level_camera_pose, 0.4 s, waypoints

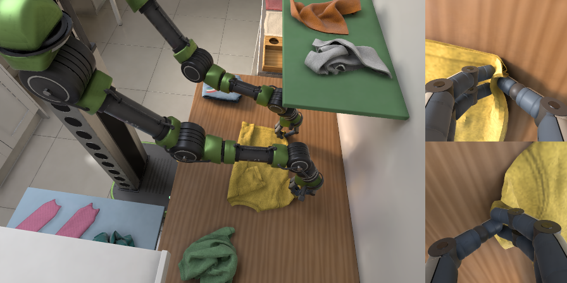R 329 918 329, 0 100 0, -91 0 42, 0, tips 0 -2 140, 12 2 144, -12 7 145. L 320 950 604, 0 100 0, 99 0 -12, 2, tips 0 10 144, 12 -9 145, -12 -10 145. Base. Camera 1766, 0 86 51, 100 0 0
R582730332500600500409500542000t500500500i500500500m500500500 L580737401500600500599500488002t500500500i500500500m500500500 B500500500

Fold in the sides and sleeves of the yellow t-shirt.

Rt500512493i500490494m500485493 L579739401500600500599500488000t500479488i500516493m500516493
